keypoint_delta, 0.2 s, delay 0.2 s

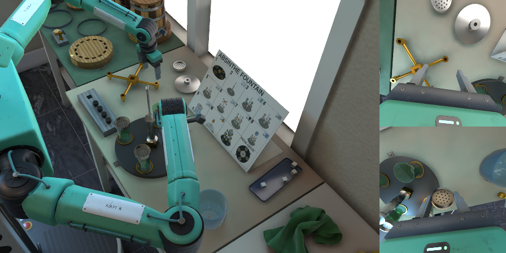R -42 1029 766, 0 100 0, 46 0 -89, 55. L -145 1066 1216, 4 100 5, 65 1 -76, 74. Base. Camera 1174, 1 76 65, 100 -1 0

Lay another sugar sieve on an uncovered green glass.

R513495565491499490509500512 L561515583484499483507500500 B500500500
